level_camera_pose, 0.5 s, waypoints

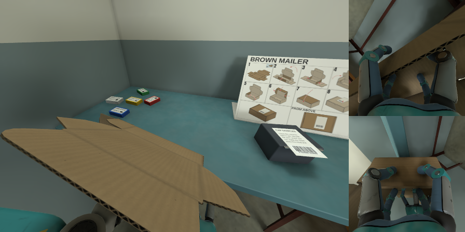R 30 330 136, -9 24 97, -88 44 -19, 62, tips 0 -36 123, 37 0 123, 0 39 123, -39 0 123. L -86 359 221, 31 36 88, -94 1 33, 80, tips 0 47 123, 48 0 123, 0 -46 123, -43 0 122. Base. Head 21 35. Camera 1117, 0 56 83, 100 0 0
R507583284491524597412544481062t500500500i500500500m500500500r500500500 L479590305531536588406501533080t500500500i500500500m500500500r500500500 B500500500 E500500

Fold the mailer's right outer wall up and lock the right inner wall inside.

R507582283489523597412543480067t500496500i504500501m500501500r499500500 L480591309531538587406501533081t500499500i498500500m500498501r487500503
